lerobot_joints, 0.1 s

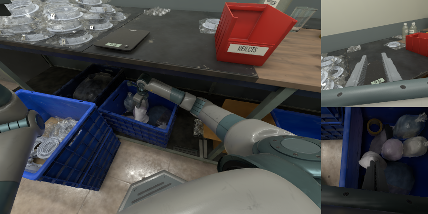R joints 49 21 -52 88 -131 88 4, 690 -78 470, 22 21 -95, 71 -71 0, 2. L joints 68 13 -7 124 -112 89 16, 580 43 1082, 51 -85 -9, -86 -52 0, 40. Torso joints 386. Camera 127 -28 1106, 60 -24 -77, -37 -93 0
{"right_j1.pos": 49.4, "right_j2.pos": 20.6, "right_j3.pos": -52.0, "right_j4.pos": 88.1, "right_j5.pos": -131.4, "right_j6.pos": 87.6, "right_j7.pos": 3.5, "right_grip.pos": 1, "left_j1.pos": 68.5, "left_j2.pos": 13.1, "left_j3.pos": -6.7, "left_j4.pos": 123.7, "left_j5.pos": -112.0, "left_j6.pos": 89.1, "left_j7.pos": 15.5, "left_grip.pos": 31, "t1.pos": 385.6}

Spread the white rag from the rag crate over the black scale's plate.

{"right_j1.pos": 49.7, "right_j2.pos": 20.6, "right_j3.pos": -51.8, "right_j4.pos": 88.4, "right_j5.pos": -131.0, "right_j6.pos": 88.0, "right_j7.pos": 3.8, "right_grip.pos": 4, "left_j1.pos": 68.5, "left_j2.pos": 13.1, "left_j3.pos": -6.7, "left_j4.pos": 123.7, "left_j5.pos": -112.0, "left_j6.pos": 89.1, "left_j7.pos": 15.5, "left_grip.pos": 31, "t1.pos": 385.5}
